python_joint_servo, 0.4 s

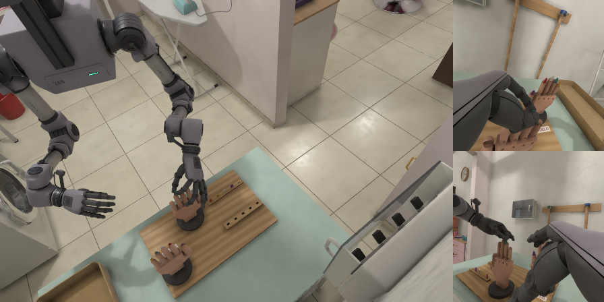R joints -1 -6 116 67 -75 -28, 435 -11 227, -2 79 -61, 67 46 58, 96, tips 15 -12 123, 26 105 124, 5 106 125, -16 106 122, -40 102 103. L joints -7 18 125 32 -57 52, 495 232 234, 30 -72 -62, -92 -38 0, 24, tips 20 -39 123, 21 -52 124, 5 -104 125, -20 -144 97, -44 -122 85. Torso joints 569. Base. Camera 1011 366 1082, -59 7 -80, 26 96 -11
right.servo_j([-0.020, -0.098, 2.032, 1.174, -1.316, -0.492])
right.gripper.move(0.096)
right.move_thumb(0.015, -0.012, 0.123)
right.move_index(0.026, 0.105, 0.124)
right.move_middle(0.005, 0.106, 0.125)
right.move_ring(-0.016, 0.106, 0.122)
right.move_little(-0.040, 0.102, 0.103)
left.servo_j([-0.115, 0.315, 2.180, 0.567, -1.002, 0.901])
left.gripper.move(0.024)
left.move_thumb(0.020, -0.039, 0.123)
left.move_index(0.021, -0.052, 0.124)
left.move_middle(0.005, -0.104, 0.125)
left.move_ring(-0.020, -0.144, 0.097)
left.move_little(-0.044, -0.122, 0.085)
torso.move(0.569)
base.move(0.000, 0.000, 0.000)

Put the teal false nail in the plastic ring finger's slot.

right.servo_j([-0.019, -0.097, 2.032, 1.175, -1.315, -0.491])
left.servo_j([-0.107, 0.298, 2.179, 0.543, -1.031, 0.885])
left.gripper.move(0.009)
left.move_thumb(0.021, -0.046, 0.121)
left.move_index(0.021, -0.046, 0.121)
left.move_little(-0.045, -0.122, 0.085)
